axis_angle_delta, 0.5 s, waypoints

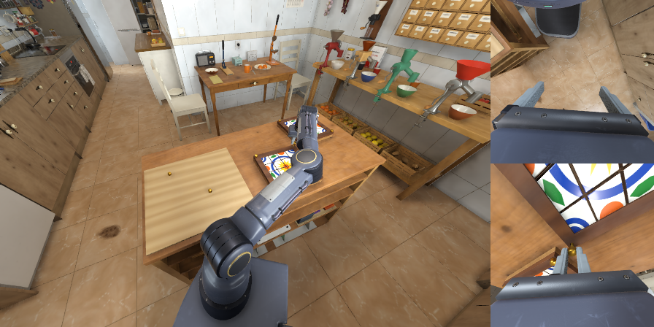R -149 -842 72, 3 -29 -96, 100 9 1, 16. L 405 183 324, 0 0 -100, 0 100 0, 110. Base. Head -79 47. Camera -14 -80 667, 13 -67 -73, -98 -20 0

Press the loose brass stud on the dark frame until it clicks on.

right position: 0.1 0.0 -0.8; gripper: 0.0
left position: 0.0 0.0 0.0
base: 0.0 0.0 0.0
